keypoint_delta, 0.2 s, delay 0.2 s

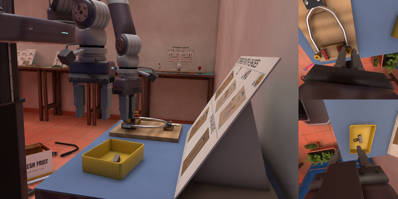R -129 144 594, 0 100 0, 98 0 -20, 54. L -65 202 807, 0 100 0, -57 0 -82, 19. Base. Camera 267, 1 18 98, 100 -3 0

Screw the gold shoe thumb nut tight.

R500500500500500500500500500 L501500500491500487507500513 B500500500
